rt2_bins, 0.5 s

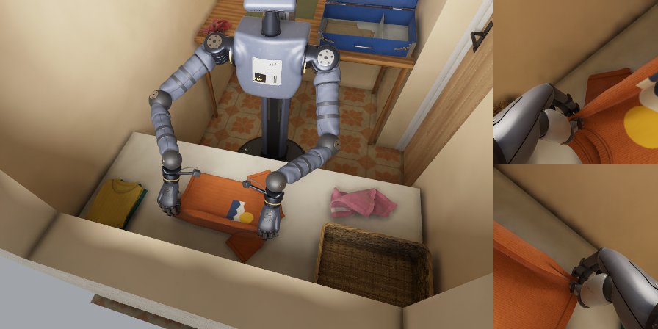R 683 -235 59, 0 0 -100, 100 0 0, 0, tips 16 47 121, 21 61 126, 4 57 124, -13 54 122, -27 56 109. L 686 126 60, 0 0 -100, -100 1 0, 0, tips 17 -44 122, 21 -59 125, 4 -58 125, -12 -54 122, -28 -55 109. Base. Camera 1087 228 1110, -53 -20 -82, -27 96 -6

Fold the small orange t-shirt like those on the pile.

0 135 128 177 127 112 128 255 128 128 128 128 128 128 128 128 128 128 128 128 128 128 128 135 127 177 127 112 128 255 128 128 128 128 128 128 128 128 128 128 128 128 128 129 128 128 128 128
